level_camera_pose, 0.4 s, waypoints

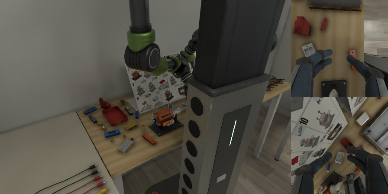R 235 470 1078, 5 100 2, 97 -4 -25, 34, tips 0 -26 146, 12 25 147, -12 25 147. L 256 549 891, 32 94 10, 44 -5 -90, 33, tips 0 26 146, 12 -24 146, -12 -25 146. Base. Camera 1421, -1 50 87, 100 3 0
R559618519505600502597496475034t500500500i500500500m500500500 L564637473532594510544495410033t500500500i500500500m500500500 B500500500

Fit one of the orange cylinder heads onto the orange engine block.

R559617519505600502597496475034 L567629456500600500564500423033
